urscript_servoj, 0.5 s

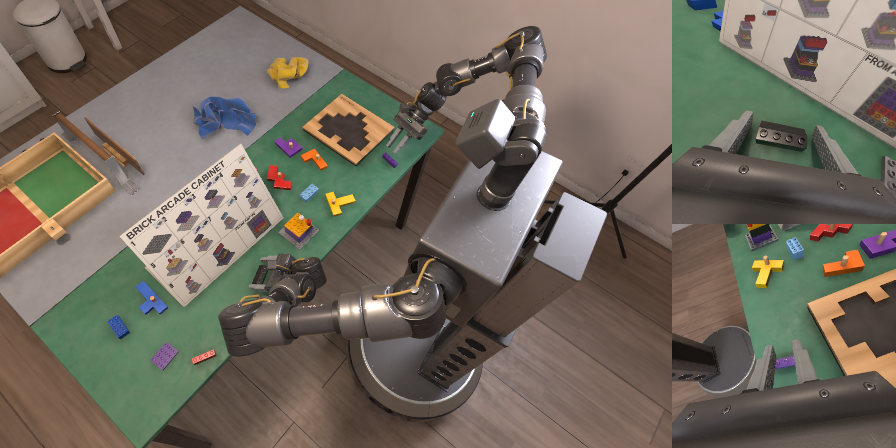R joints 86 78 -121 112 -24 18 -132, 415 -354 84, 21 68 -71, 96 -29 0, 25. L joints 71 36 -129 114 10 -87 -59, 529 265 23, 79 23 -57, 28 -96 0, 83. Torso joints 715. Base. Camera 67 609 1297, 25 -43 -87, -84 -55 3
servoj([1.4929, 1.3605, -2.1134, 1.9488, -0.4142, 0.3126, -2.2988]) # right
rq_move(198) # right
servoj([1.2400, 0.6349, -2.2545, 1.9963, 0.1768, -1.5152, -1.0256]) # left
rq_move(62) # left
set_torso([0.715])
set_base([0.000, 0.000, 0.0000])

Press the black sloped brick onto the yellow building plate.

servoj([1.2383, 0.6349, -2.2523, 1.9947, 0.1764, -1.5145, -1.0267]) # left
rq_move(159) # left
